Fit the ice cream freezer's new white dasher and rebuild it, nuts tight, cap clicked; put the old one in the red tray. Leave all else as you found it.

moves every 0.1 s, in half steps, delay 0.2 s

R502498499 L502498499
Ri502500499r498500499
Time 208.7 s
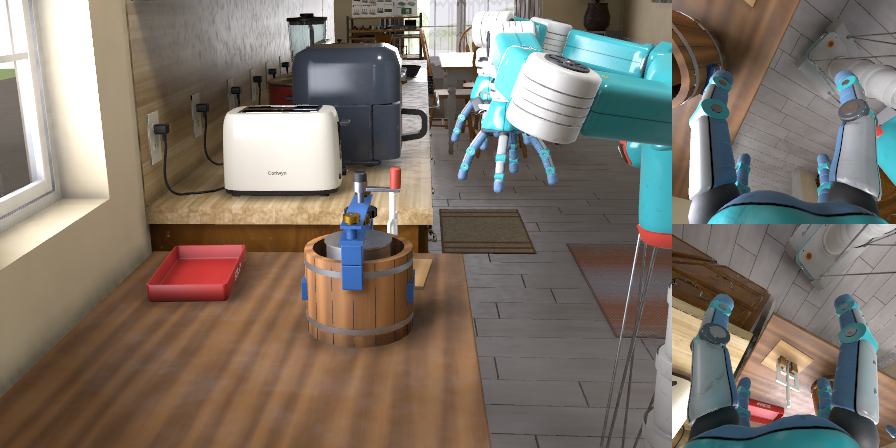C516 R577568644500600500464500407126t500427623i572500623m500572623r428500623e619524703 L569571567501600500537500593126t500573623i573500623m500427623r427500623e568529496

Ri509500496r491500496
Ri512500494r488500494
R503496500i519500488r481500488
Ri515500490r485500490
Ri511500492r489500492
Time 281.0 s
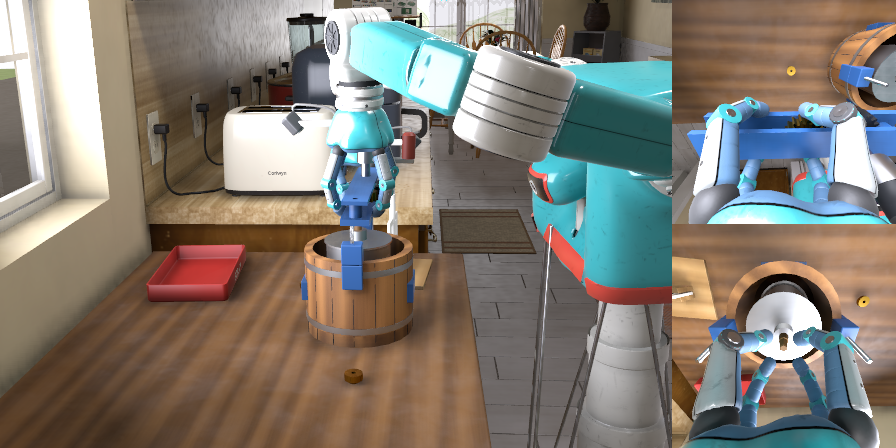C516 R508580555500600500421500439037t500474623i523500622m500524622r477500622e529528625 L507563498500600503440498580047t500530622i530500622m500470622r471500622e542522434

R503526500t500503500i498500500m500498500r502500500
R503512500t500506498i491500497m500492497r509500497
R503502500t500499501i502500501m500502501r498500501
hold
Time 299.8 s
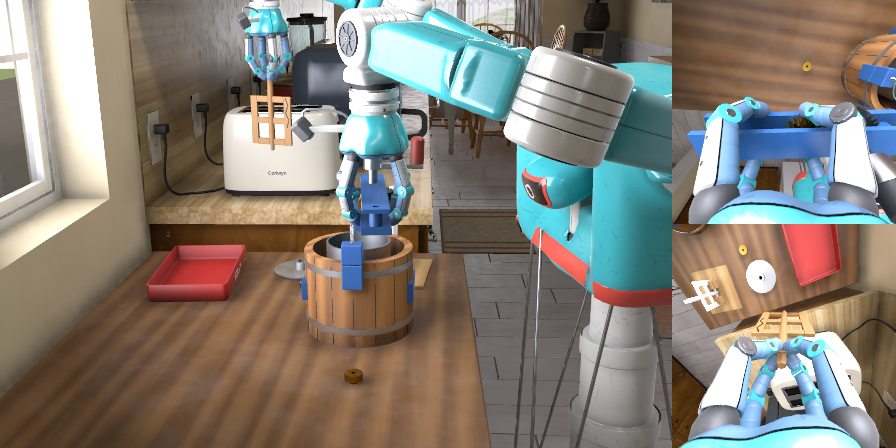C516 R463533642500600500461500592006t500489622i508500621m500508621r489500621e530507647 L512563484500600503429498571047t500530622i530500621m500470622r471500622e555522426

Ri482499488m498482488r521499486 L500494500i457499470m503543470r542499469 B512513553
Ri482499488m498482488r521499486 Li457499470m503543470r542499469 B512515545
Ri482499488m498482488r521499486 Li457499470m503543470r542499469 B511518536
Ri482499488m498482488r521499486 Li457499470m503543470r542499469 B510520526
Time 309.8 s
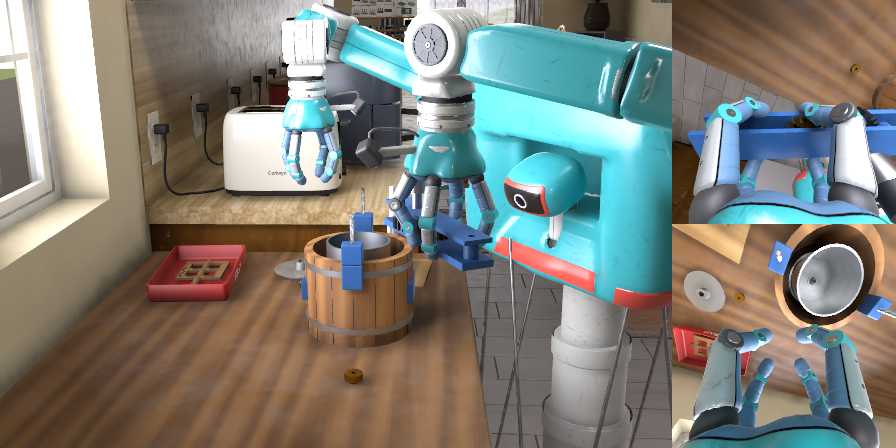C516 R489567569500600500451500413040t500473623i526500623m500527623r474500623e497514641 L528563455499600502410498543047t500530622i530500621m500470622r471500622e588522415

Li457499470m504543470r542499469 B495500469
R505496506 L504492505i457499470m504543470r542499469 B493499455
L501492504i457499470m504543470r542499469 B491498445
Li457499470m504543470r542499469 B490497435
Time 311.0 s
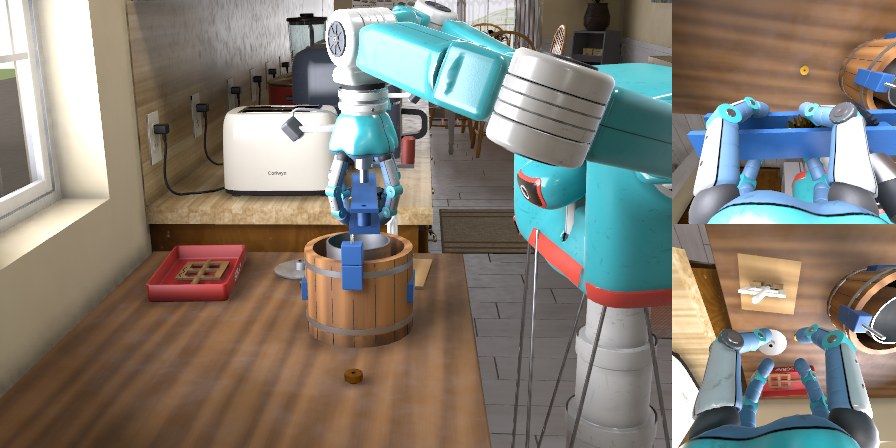C516 R517567612500600499420500441040t500473623i526500623m500527623r474500623e558514675 L506563492500600502435498576047t500530622i530500621m500470622r471500622e542522432

Li457499470m504543470r542499469
R502496499 Li457499470m504543470r542499469
R503496498 L506492498i457499470m504543470r542499469
Li457499470m504543470r542499469
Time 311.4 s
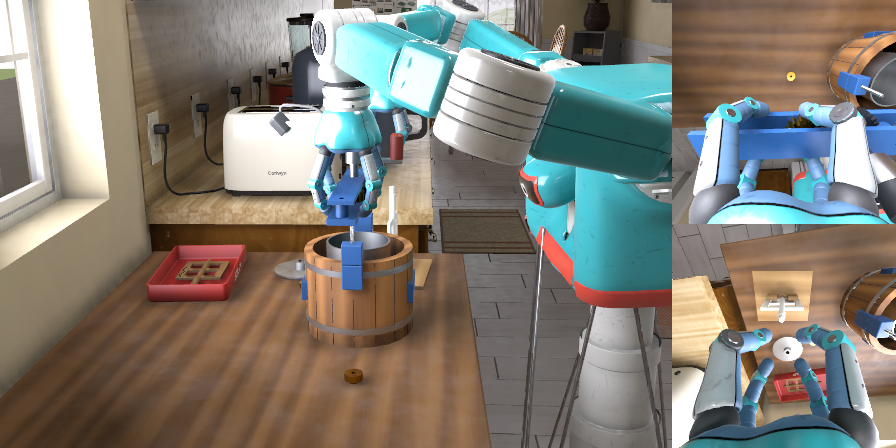C516 R523567618500600499415500447040t500473623i526500623m500527623r474500623e565514677 L503563499500600503441498581047t500530622i530500621m500471622r471500622e537522435

Li457499470m504543470r542499469
Li457499470m504543470r542499469
Li457499470m504543470r542499469
Li457499470m504543470r542499469
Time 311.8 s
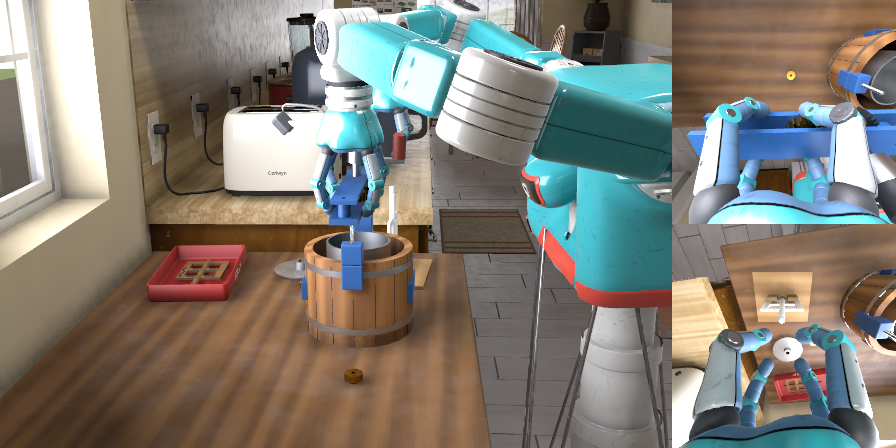C516 R523567618500600500415500447040t500473623i526500623m500527623r474500623e565514677 L504563499500600503441498581047t500530622i530500621m500470622r471500622e538522435

Li457499470m504543470r542499469
Li457499470m504543470r542499469
R504504499t500505500i495500500m500495500r505500500 Li457499470m504543470r542499469 B500500500
R508528501 Li457499470m504543470r542499469
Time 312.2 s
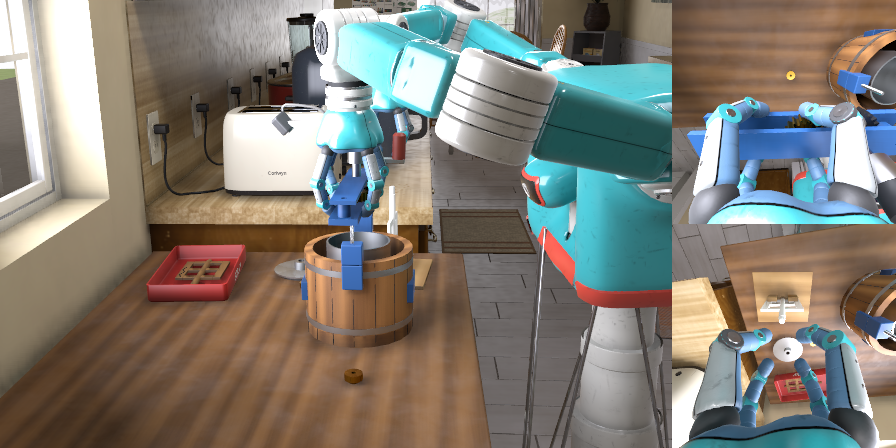C516 R523567618500600500415500447040t500473623i526500623m500527623r474500623e566514677 L504563499500600503441498581047t500530622i530500621m500471622r471500622e538522435

R511550501t500505500i495500500m500495500r505500500 Li457499470m504543470r542499469
R514556502t500503499i496500499m500496499r504500499 Li457499470m504543470r542499469
R513554500501500502500t500501500i499500500m500499500r501500500 Li457499470m504543470r542499469
R506552501t500504499i494500498m500494498r506500498 Li457499470m504543470r542499469
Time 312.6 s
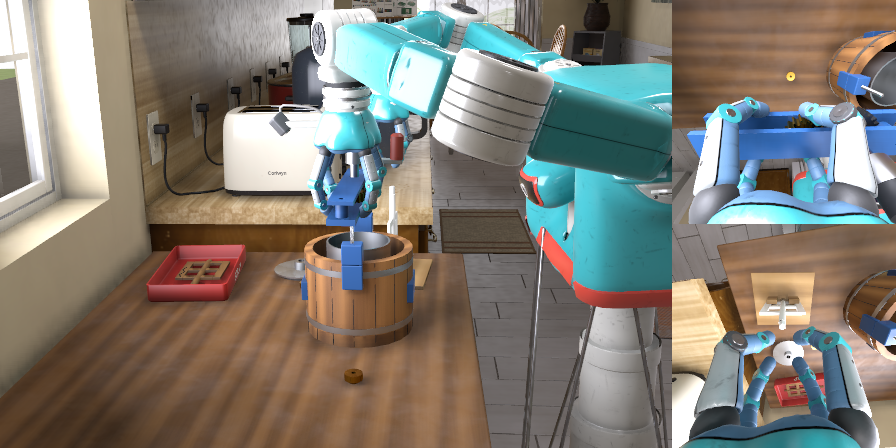C516 R524574618501600500415500447031t500478623i522500623m500523623r478500623e565516678 L503563499501600503441498581047t500530622i530500621m500471622r471500622e537522435

R503548500t500500501i499500500m500499500r500500501 Li457499470m504543470r542499469
R503542500t500501499i498500499m500498499r502500499 Li457499470m504543470r542499469
R504532499t500507497i491500496m500490496r509500496 Li457499470m504543470r542499469
R503516500t500503500i498500501m500498501r502500500 Li457499470m504543470r542499469
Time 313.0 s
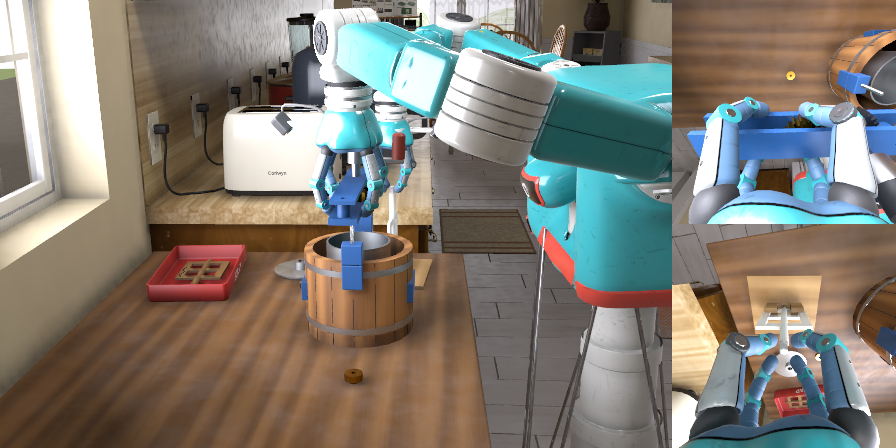C516 R525586618500600500415500447024t500481623i518500622m500519622r482500622e564520679 L503563499500600503441498581047t500530622i530500621m500471622r471500622e538522435

Rt500504499i495500498m500495498r506500498 Li457499470m504543470r542499469
Rt500497502i504500502m500504502r496500502 Li457499470m504543470r542499469
Rt500501500i499500500m500499500r501500500 Li457499470m504543470r542499469
Rt500498501i504500502m500503502r496500502 Li457499470m504543470r542499469
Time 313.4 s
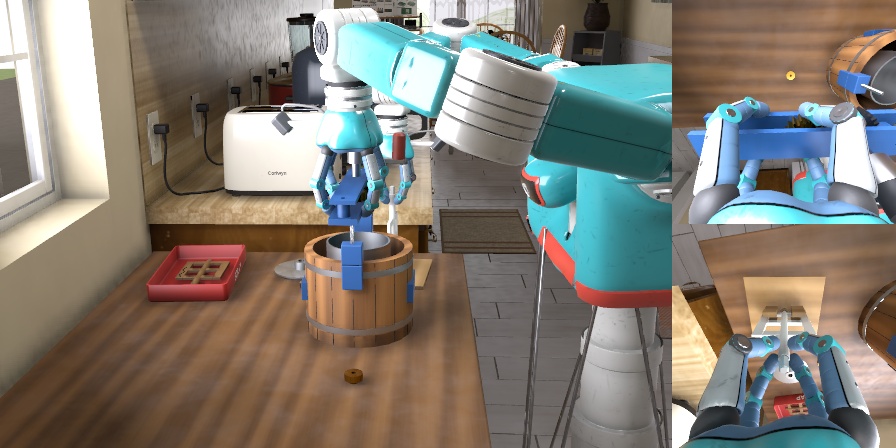C516 R526591618500600500415500447016t500485622i514500621m500514621r486500621e563523679 L503563499500600503441498581047t500530622i530500621m500471622r471500622e538522435

Rt500504500i498500501m500498501r502500501 Li457499470m504543470r542499469
Rt500503501i497500501m500497501r502500501 Li457499470m504543470r542499469
Rt500504501r504500501 Li457499470m504543470r542499469
Rt500504500i495500500m500495500r504500500 Li457499470m504543470r542499469
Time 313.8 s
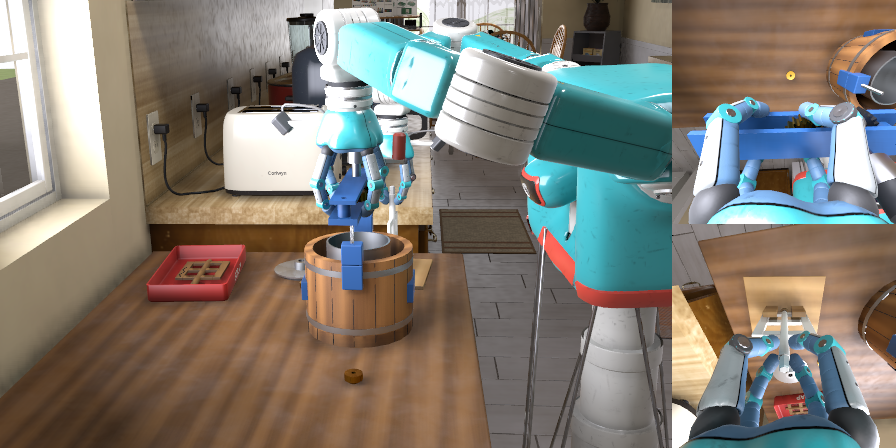C516 R526591618500600500415500447017t500485623i516500623m500515623r484500623e563523679 L504563499500600503441498581047t500530622i530500621m500471622r471500622e538522435

Rt500505500i495500500m500495500r505500500 Li457499470m504543470r542499469
Rt500505500i495500500m500495500r506500500 Li457499470m504543470r542499469
Rt500502499i497500499m500496498r503500499 Li457499470m504543470r542499469
Rt500508495i489500493m500487492r511500493 Li457499470m504543470r542499469
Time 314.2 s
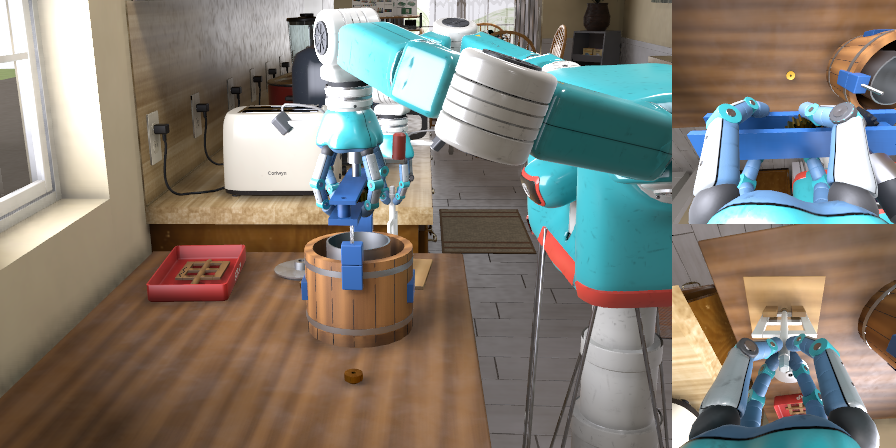C516 R526591618500600500415500447009t500489624i511500624m500512624r488500624e563522679 L504563499500600503441498581047t500530622i530500621m500470622r471500622e538522435

Rt500513491i481500487m500479486r519500487 Li457499470m504543470r542499469
Rt500516490i478500485m500477485r522500485 Li457499470m504543470r542499469
Ri479500486 Li457499470m504543470r542499469
Rt500514491m500478485 Li457499470m504543470r542499469
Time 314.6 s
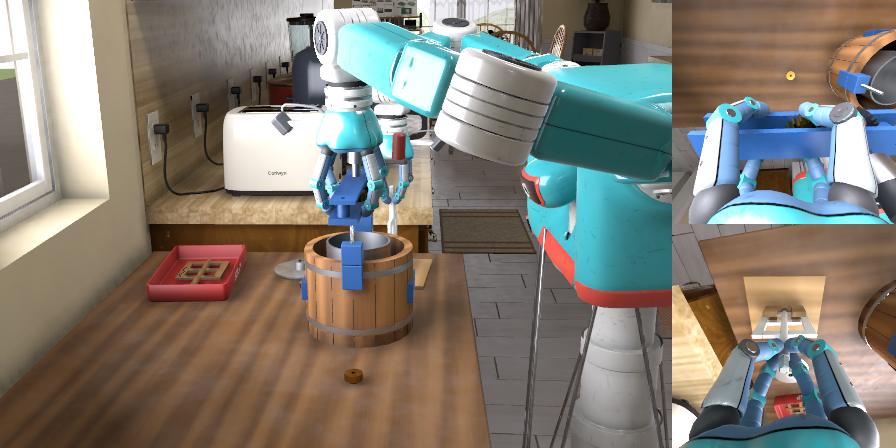C516 R526591618500600500415500447007t500491623i510500622m500510623r490500623e563523679 L503563499500600503441498581047t500530622i530500621m500471622r471500622e538522435

Li457499470m504543470r542499469
Li457499470m504543470r542499469
Li457499470m504543470r542499469
R502490499 Li457499470m504543470r542499469
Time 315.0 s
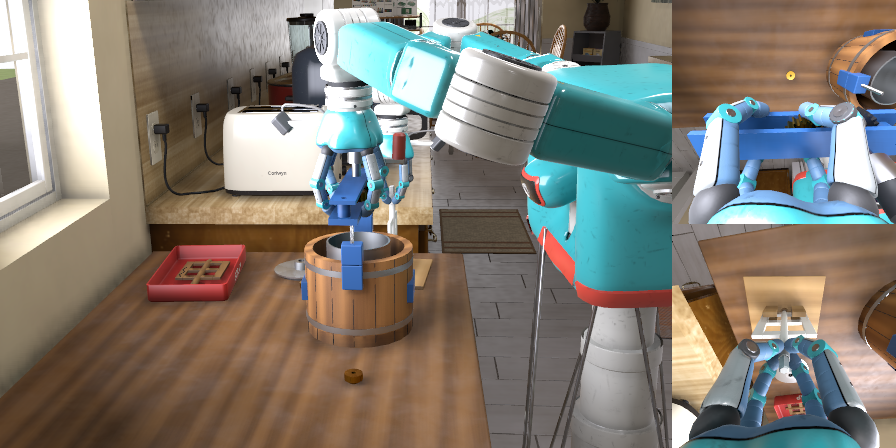C516 R526591618500600500415500447006t500491623i510500622m500510623r490500623e563523679 L504563499500600503441498581047t500530622i530500621m500471622r471500622e538522435

R502474499 Li457499470m504543470r542499469
R503456500 Li457499470m504543470r542499469
R503446500e512474498 Li457499470m504543470r542499469
R503438498 Li457499470m504543470r542499469
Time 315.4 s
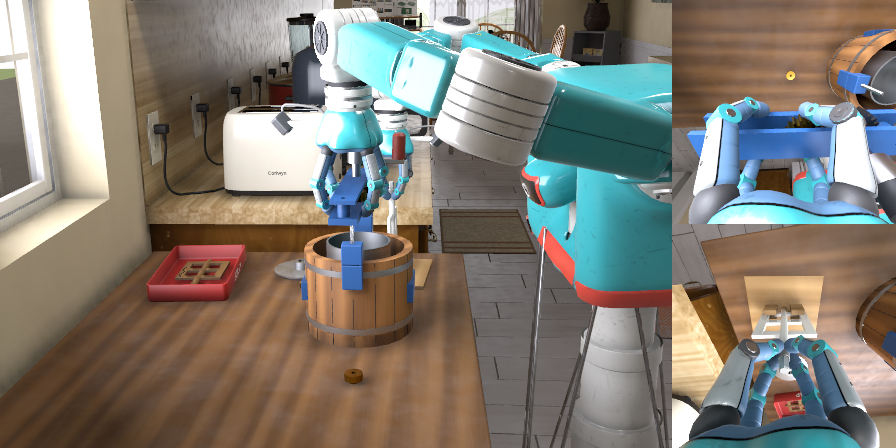C516 R525587618500600500415500447006t500491623i510500622m500510623r490500623e563522679 L503563499500600503441498581047t500530622i530500621m500471622r471500622e538522435

R504428492500498500500 Li457499470m504543470r542499469
R507424479 Li457499470m504543470r542499469
R513428452500498500500 Li457499470m504543470r542499469
R517436425500496500500 Li457499470m504543470r541499469
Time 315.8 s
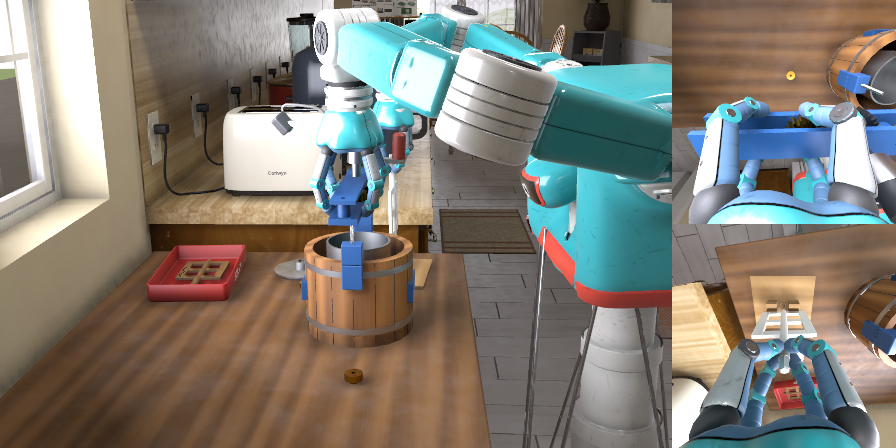C516 R526571616500600500416500446006t500491623i509500622m500510623r490500623e565515677 L504563499500600503441498581047t500530622i530500621m500471622r471500622e538523435

R520446413500496500500 Li457499470m504543470r541499469
R520452410500496500500e453462438 Li457499470m504543470r541499469
R520452410500496500500e458460434 Li457499470m504543470r541499469
R520452410500496500500e461462429 Li457499470m504543470r541499469
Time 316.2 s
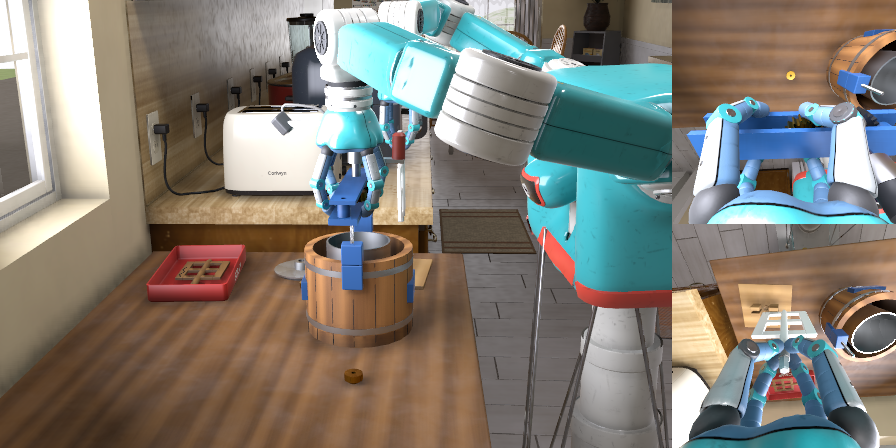C516 R529560600500600500417500444006t500491623i509500622m500510623r490500623e558510670 L503563499500600503441498581047t500530622i530500621m500471622r471500622e538522435

R520452410500496500500 Li457499470m504543470r541499469
R513452410498496501500 Li457499470m504543470r541499469
R495458410498496501500 Li457499470m504543470r541499469
R471466416500496500500 Li457499470m504543470r541499469
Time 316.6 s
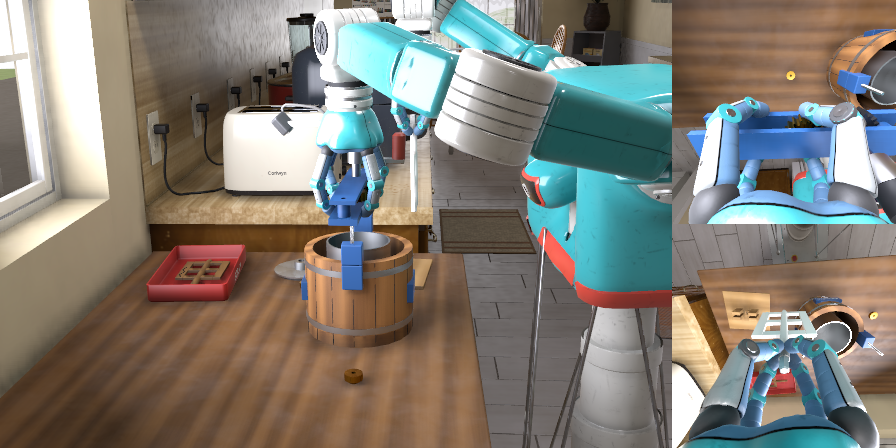C516 R533550580500600501419500441006t500491623i509500622m500510623r490500623e549501653 L504563499500600503441498581047t500530622i530500621m500471622r471500622e538523435

R443478428500496500500 Li457499470m504543470r541499469
R424490443e472508433 Li457499470m504543470r541499469
R420498457e477510439 Li457499470m504543470r541499469
R426500464498498501500e480514447 Li457499470m504543470r541499469
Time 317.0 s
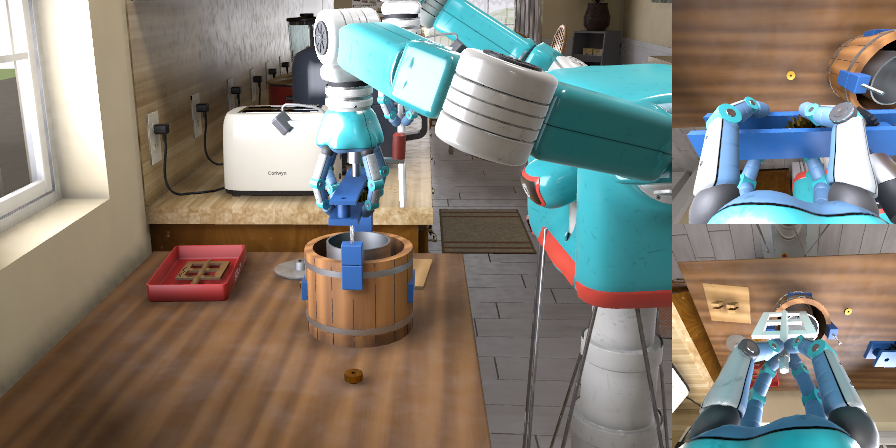C516 R522545561500600501421501439006t500491623i509500622m500510623r490500623e540499631 L503563499500600503441498581047t500530622i530500621m500471622r471500622e538522435

R444500475 Li457499470m504543470r541499469
R465498485 Li457499470m504543470r541499469
R485496494 Li457499470m504543470r541499469
Ri480501487 Li457499470m504543470r541499469
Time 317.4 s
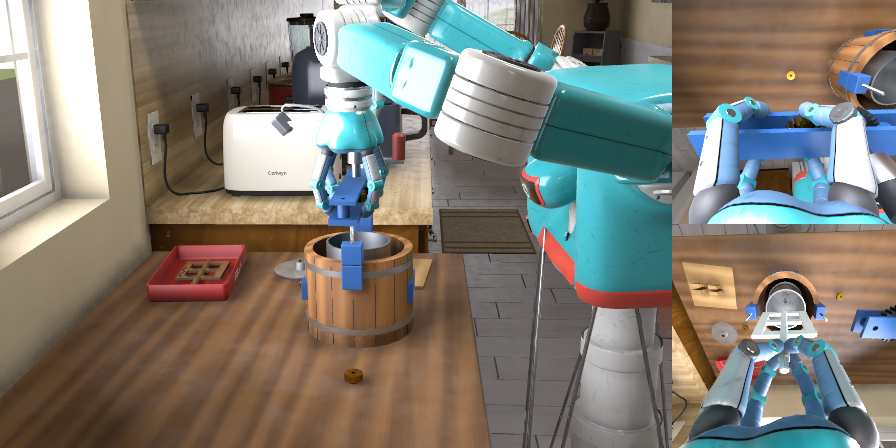C516 R509545555500600500421500439006t500491623i509500622m500510623r490500623e537501623 L503563499500600503441498581047t500530622i530500621m500471622r471500622e538523435

Li457499470m504543470r541499469
Li457499470m504543470r541499469
Li457499470m504543470r541499469
Li457499470m504543470r541499469
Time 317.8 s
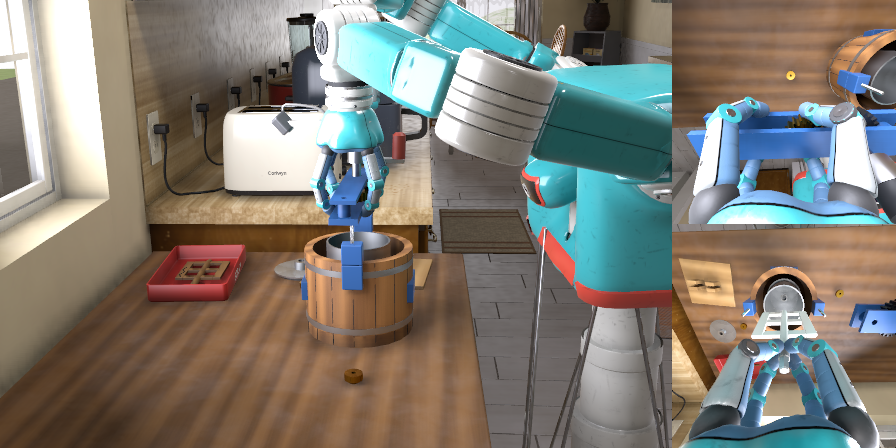C516 R508545555500600500421500438006t500491623i509500622m500510623r490500623e537501621 L504563499500600503441498581047t500530622i530500621m500471622r471500622e538523435

R503504500 Li457499470m504543470r541499469
R504522499501504502500 Li457499470m504543470r541499469
R504538499502506503500 Li457499470m504543470r541499469
R503544500500504503500 Li457499470m504543470r541499469
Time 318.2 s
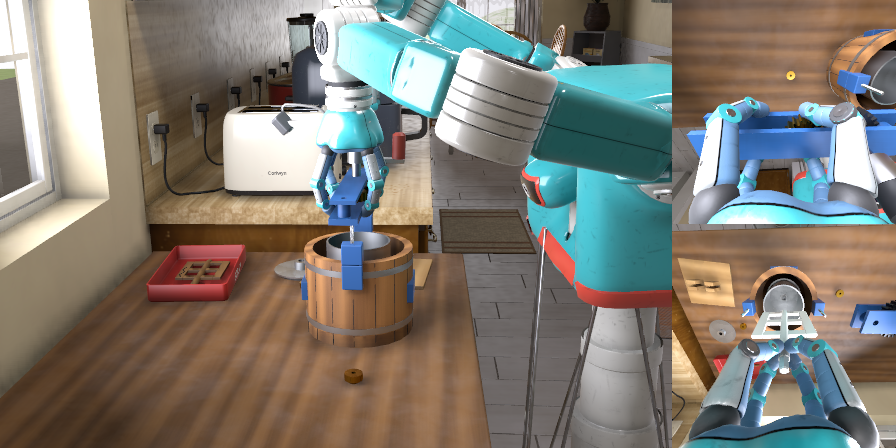C516 R508548555499600500420500439006t500491623i509500622m500510623r490500623e536502621 L504563499500600503441498581047t500530622i530500621m500471622r471500622e538523435

R503544500 Li457499470m504543470r541499469
R503544500500502500500 Li457499470m504543470r541499469
R503548500e491516502 Li457499470m504543470r541499470
R503558500e491520505 Li457499470m504543470r541499470
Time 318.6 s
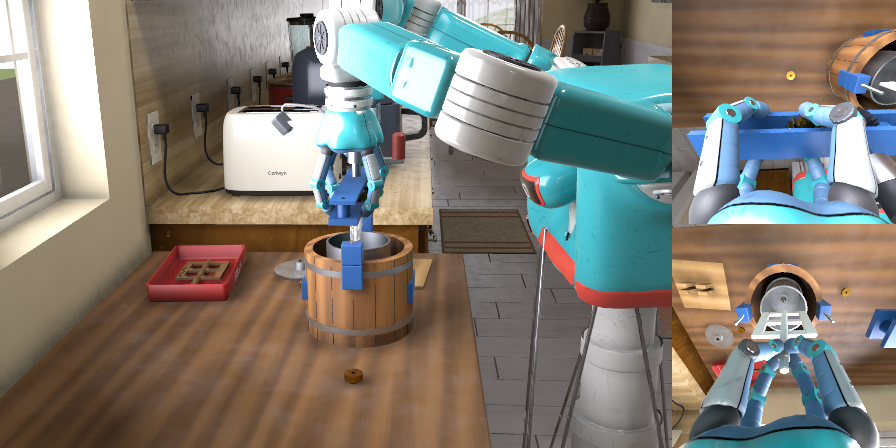C516 R508557555498600500419499441006t500491623i509500622m500510623r490500623e535505623 L504563499500600503441498581047t500530622i530500621m500471622r471500622e538523435

R503566500 Li457499470m504543470r541499470
R503570500 Li457499470m504543470r541499469
R503568500 Li457499470m504543470r541499469
R504556499 Li457499470m504543470r541499470
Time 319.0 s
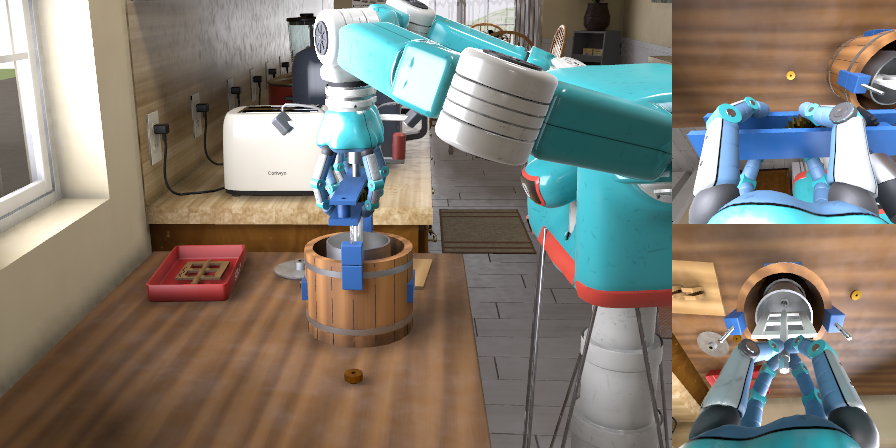C516 R508571555499600501419499441006t500491623i509500622m500510623r490500623e532511623 L504563499500600503441498581047t500530622i530500621m500471622r471500622e538522435

R503540500 Li457499470m504543470r541499470
R503518500 Li457499470m504543470r541499470
Li457499470m504543470r541499470
R503496500 Li457499470m504543470r541499470
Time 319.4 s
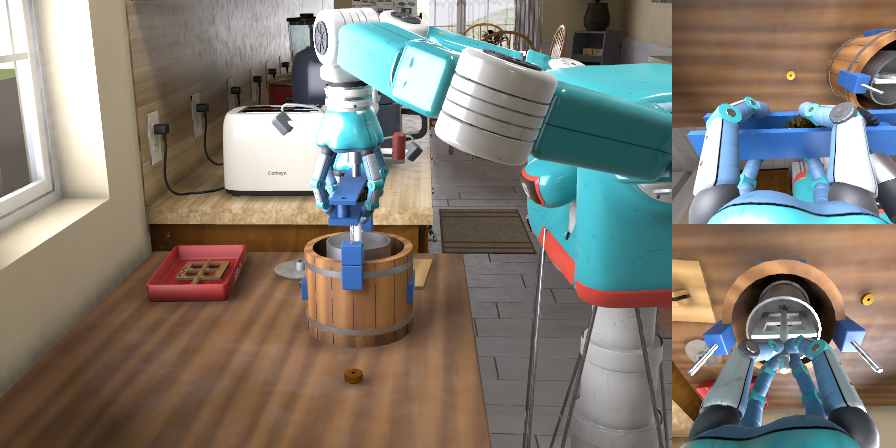C516 R508583555499600501419499442006t500491623i509500622m500510623r490500623e530517623 L504563499500600503441498581047t500530622i530500621m500471622r471500622e538522435

Li457499470m504543470r541499470
R503498500 Li457499470m504543470r541499470
R503502500 Li457499470m504543470r541499470
R503506500i481501487m499478485r521501485 Li457499470m504543470r541499470
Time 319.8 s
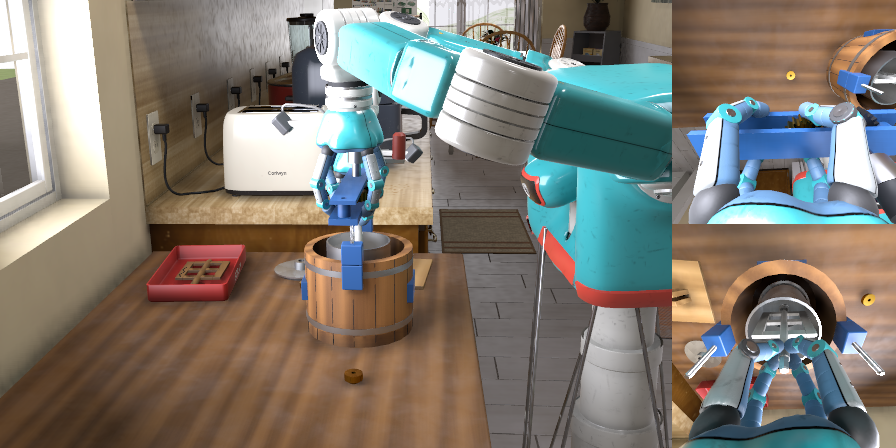C516 R508583555499600501419499441006t500491623i509500622m500510623r490500623e530518623 L504563499500600503441498581047t500530622i530500621m500471622r471500622e538522435

R503508500 Li457499470m504543470r541499470
R503508500 Li457499470m504543470r541499470
R503508500 Li457499470m504543470r541499470
R503508500i481501488m499478485r521501486 Li457499470m504543470r541499470
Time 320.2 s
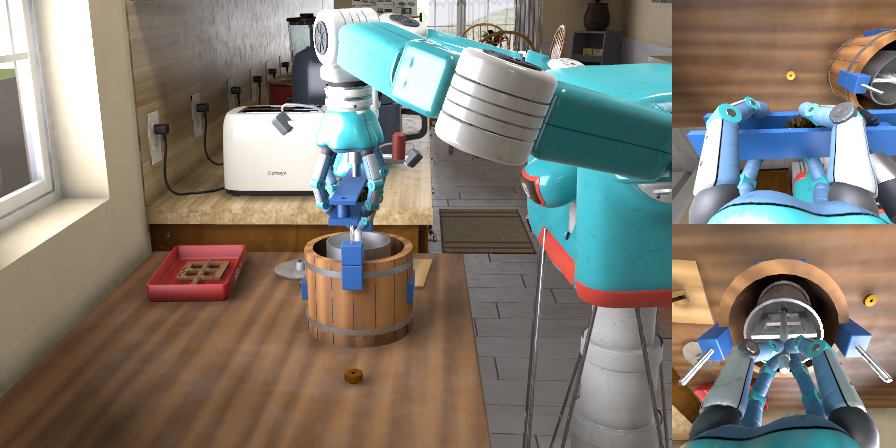C516 R508585555499600501419499441006t500491623i510500622m500510623r490500622e529519623 L504563499500600503441498581047t500530622i530500621m500471622r471500622e538522435

R503506500e500498497 Li457499470m504543470r541499470
R503504500 Li457499470m504543470r541499470
Li457499470m504543470r541499470
R503496500 Li457499470m504543470r541499470
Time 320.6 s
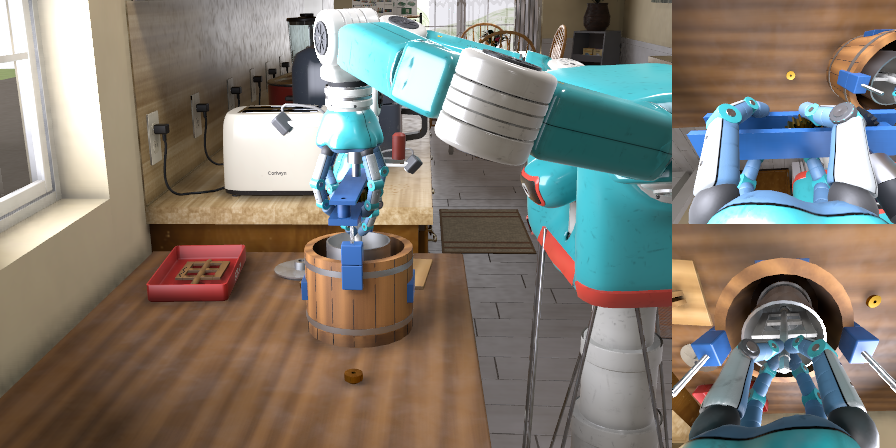C516 R508587555499600500419499441006t500491622i510500622m500510623r490500622e529519623 L504563499500600503441498581047t500530622i530500621m500471622r471500622e538522435

Li457499470m504543470r541499470
Li457499470m504543470r541499470
Li457499470m505543470r541499470
Ri481501488m499478485r521501486 Li457499470m505543470r541499470
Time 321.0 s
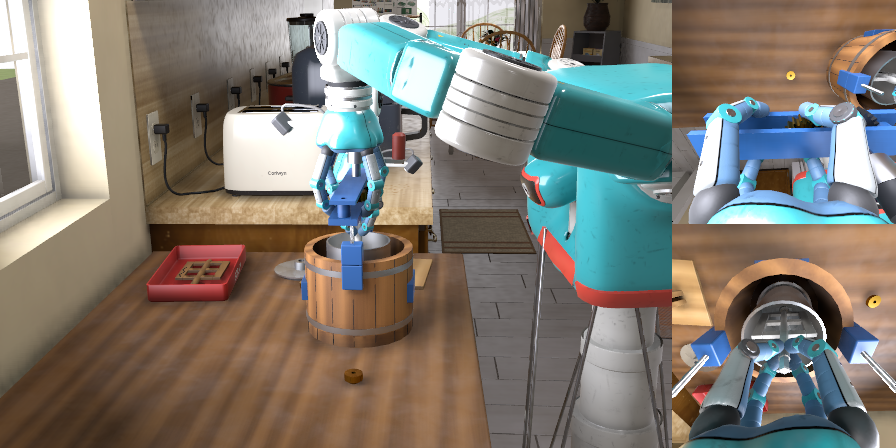C516 R508587555499600501419499441006t500491622i510500622m500510623r490500622e529519623 L503563499500600503441498581047t500530622i530500621m500471622r471500622e538522435

Ri481501488m499478485r521501486 Li457499470m505543470r541499470
Ri481501488m499478485r521501486 Li457499470m505543470r541499470
R510496500501500507500i481501488m499478485r521501486 Li457499470m505543470r541499470
R519498498503500513500i481501488m499478485r521501486 Li457499470m505543470r541499470
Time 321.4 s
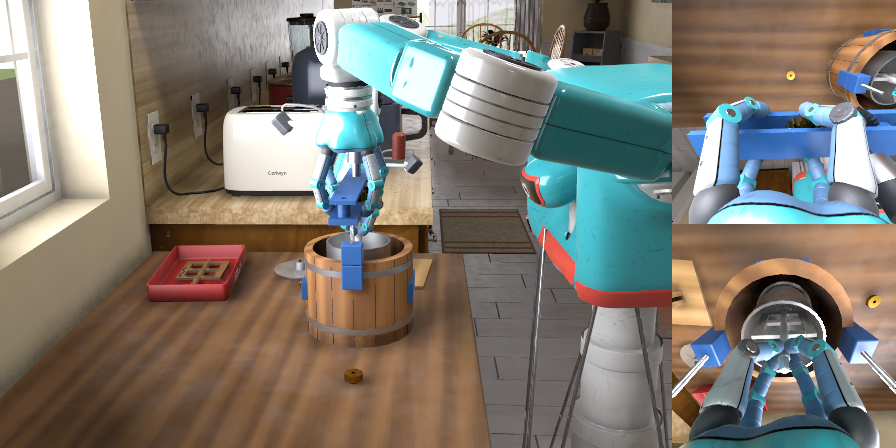C516 R508587555499600501419499441006t500491623i510500622m500510623r490500622e529519623 L504563499500600503441498581047t500530622i530500621m500471622r471500622e538522435

R523498497502500516500i481501488m499478485r521501486 Li457499470m505543470r541499470
R522498498502500516500t500511493i484501490m499482488r517501489 Li457499470m505543470r541499470
R513498500500500510500t500504498i494500497m500493497r507500497 Li457499470m505543470r541499470
R506496501t500499500i501500500m500501500r499500500 Li457499470m505543470r541499470
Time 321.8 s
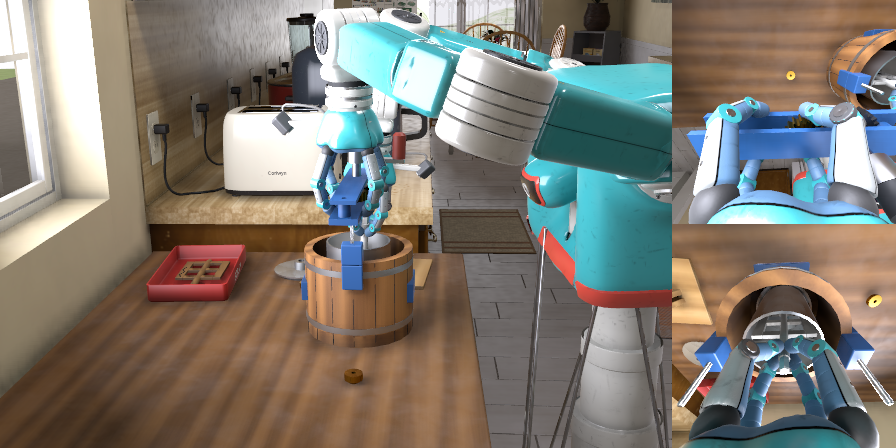C516 R511587554489599502419492441006t500491623i510500622m500510623r490500622e530517623 L504563499500600503441498581047t500530622i530500621m500471622r471500622e538522435

Rt500498500i502500500m500502500r498500500 Li457499470m505543470r541499470
Rt500497500i503500500m500503500r497500500 Li457499470m505543470r541499470
Rt500496500i504500500m500503500r497500500 Li457499470m505543470r541499470
Rt500489500i511500500m500510500r490500500 Li457499470m505543470r541499470
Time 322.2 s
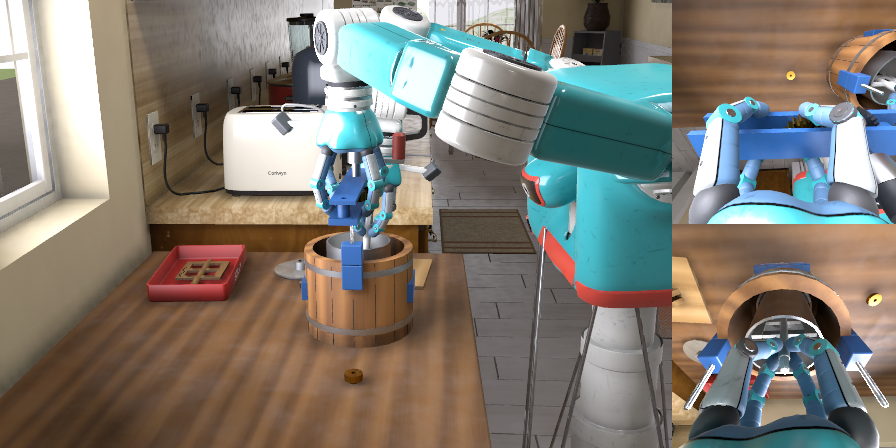C516 R512587554486599502420490441011t500488623i512500623m500513623r488500623e530515623 L504563499500600503441498581047t500530622i530500621m500471622r471500622e538522435

Li457499470m505543470r541499470
Li457499470m505543470r541499470
Li457499470m505543470r541499470
Li457499470m505543470r541499470
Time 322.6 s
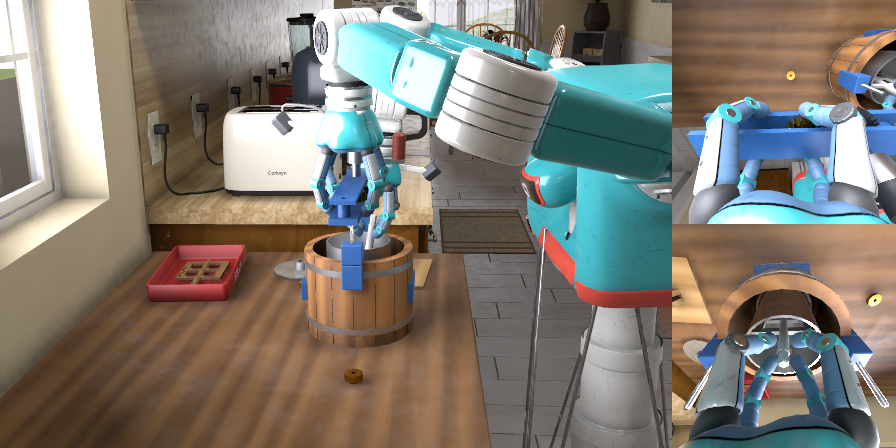C516 R512587554486599502420490441029t500479623i521500623m500521623r480500623e530516623 L504563499500600503441498581047t500530622i530500621m500471622r471500622e538522435

Li457499470m505543470r541499470
Rr499500500 Li457499470m505543470r541499470
Li457499470m505543470r541499470
Li457499470m505543470r541499470
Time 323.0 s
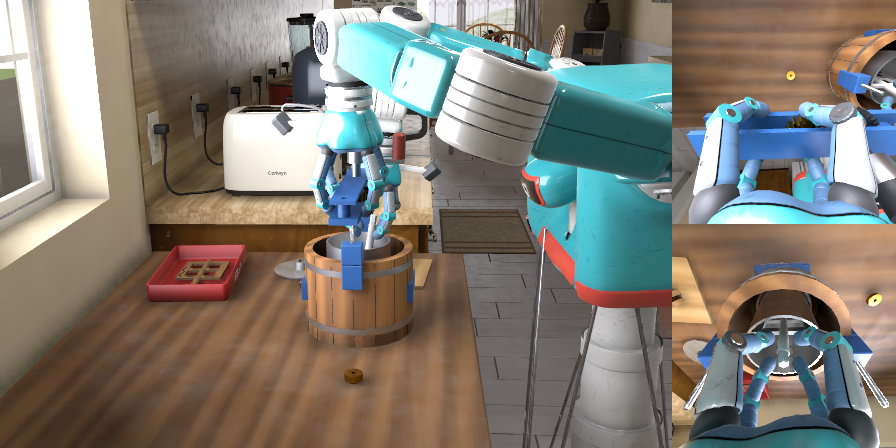C516 R512587554487599502420490441032t500477623i523500623m500523623r477500623e530516623 L504563499500600503441498581047t500530622i530500621m500471622r471500622e538522435

R503496500t500496500i504500500m500504500r496500500 Li457499470m505543470r541499470
R506480501 Li457499470m505543470r541499470
R507460499 Li457499470m505543470r541499470
R507444499 Li457499470m505543470r541499470
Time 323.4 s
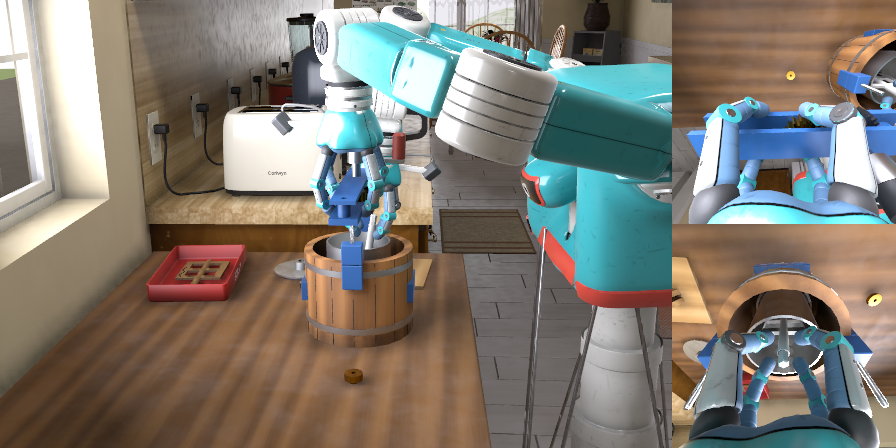C516 R512587554487599502420490441036t500475623i524500623m500524623r475500623e530516623 L504563499500600503441498581047t500530622i530500621m500471622r471500622e538522435

R506436501500498500500t500498500i502500500m500503500r498500500 Li457499470m505543470r541499470
R494428512502498499500r498500500 Li457499470m505543470r541499470
R484424528500498497500e519468523 Li457499470m505543470r541499470
R474444554499496496500 Li457499470m505543470r541499470
